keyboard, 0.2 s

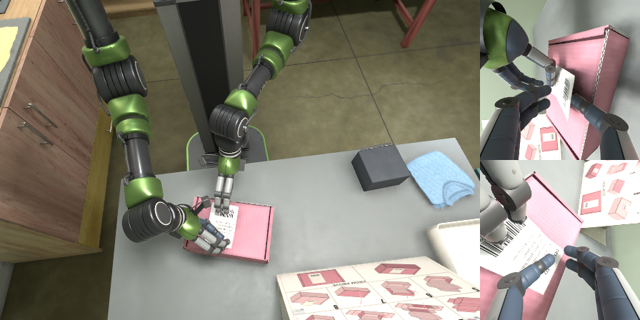R -86 725 136, 66 71 -25, 34 -58 -74, 14, tips 0 -16 145, 12 14 147, -12 15 147. L -78 712 229, -15 55 -82, 10 83 54, 28, tips 0 24 146, 12 -21 147, -12 -22 147. Base. Camera 819, -4 89 46, 100 5 0

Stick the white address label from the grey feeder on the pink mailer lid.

R> z15 L> d1 r1 w11 x1
